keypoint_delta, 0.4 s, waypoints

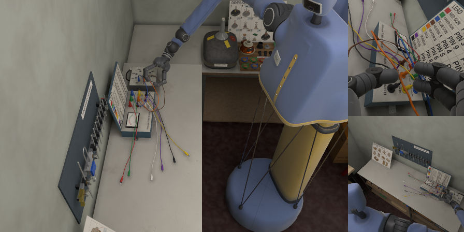R -168 1542 1529, -51 42 -75, -79 -58 21, 23, tips 0 -23 158, 15 21 160, -15 22 160. Base. Camera 2503, -1 77 64, 100 2 0

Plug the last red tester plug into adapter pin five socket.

R457474406545541516557529475t500500500i500501500m500500500 B500500500
